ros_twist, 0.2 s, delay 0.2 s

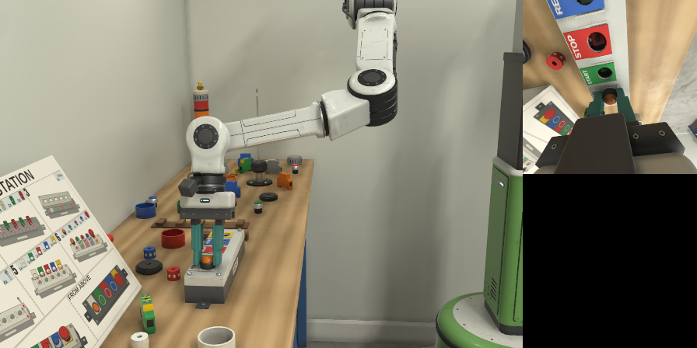R 656 508 71, 0 25 -97, -100 0 0, 26. Base. Camera 436 1451 459, 12 -97 -23, -99 -12 -3

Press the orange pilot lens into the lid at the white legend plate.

twist: {linear: {x: 0.000, y: 0.000, z: 0.000}, angular: {x: 0.00, y: 0.00, z: 0.02}}
gripper: {position: 0.038}
cmd_vel: {linear: {x: 0.000, y: 0.000}, angular: {z: 0.00}}
